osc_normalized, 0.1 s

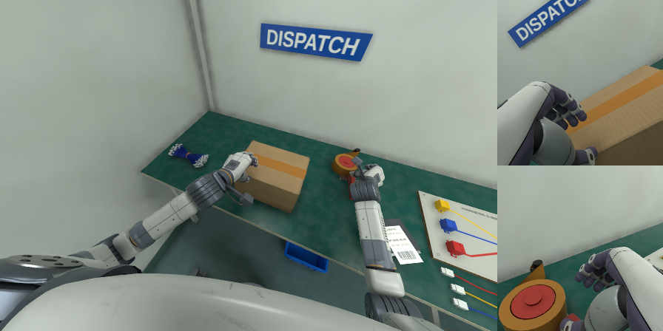R 658 -381 93, 71 6 -70, 36 -89 28, 52, tips 15 13 124, 21 81 125, 4 80 125, -13 80 121, -27 83 109. L 487 73 197, 46 -26 -85, -83 20 -51, 36, tips 15 -21 125, 21 -72 125, 4 -72 125, -13 -74 121, -27 -75 109. Base. Camera 125 14 664, 63 12 -77, 19 -98 0

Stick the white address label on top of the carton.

[-0.003, 0.001, 0.001, 0.000, 0.000, 0.000, -0.08, 0.000, 0.000, 0.000, 0.000, 0.000, 0.000, 0.000, 0.000, 0.000, 0.000, 0.000, 0.000, 0.000, 0.000, 0.000, 0.000, 0.000, 0.000, 0.000, 0.000, 0.000, 0.24, 0.000, 0.000, 0.000, 0.000, 0.000, 0.000, 0.000, 0.000, 0.000, 0.000, 0.000, 0.000, 0.000, 0.000, 0.000, 0.000, 0.000, 0.000]
